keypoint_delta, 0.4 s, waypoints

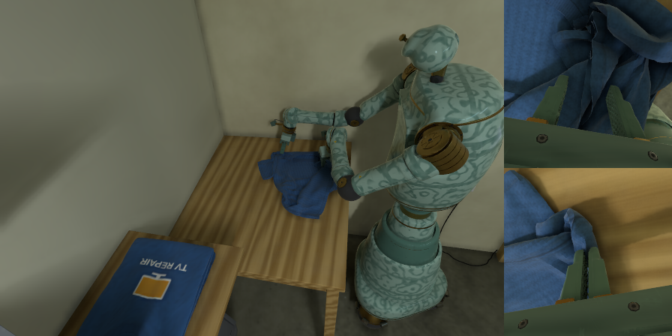R 37 1010 1308, -29 95 -6, 22 13 97, 4. L 247 985 1144, -7 95 30, 99 4 11, 46. Base. Camera 1042, -8 64 76, 99 12 0

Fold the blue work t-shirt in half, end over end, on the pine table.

R500500500501500505499499496 L501511503496500500505501501 B500500500
